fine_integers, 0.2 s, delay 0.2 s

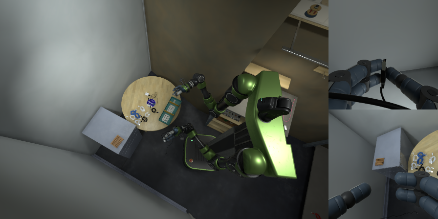R 494 -298 796, 79 21 -57, -16 -84 -53, 30, tips 0 -24 129, 12 23 131, -12 23 131. L 527 79 759, 79 62 3, 12 -20 97, 1, tips 0 11 144, 12 -7 146, -12 -8 146. Base. Camera 517 309 1984, 3 -36 -93, -99 -10 1
49423,-29791,79565,-24039,5332,-11360,2993,0,-2412,12949,1152,2269,13068,-1152,2314,13083,52719,7902,75924,10313,16045,18610,140,0,1082,14446,1151,-739,14612,-1152,-798,14625,0,0,0

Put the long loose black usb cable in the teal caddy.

49431,-29806,79559,-24037,5332,-11360,3010,0,-2366,13003,1152,2255,13058,-1152,2242,13030,48203,10314,66302,14058,17690,26299,0,0,-350,13784,1152,303,14109,-1152,442,14065,-5,9,1
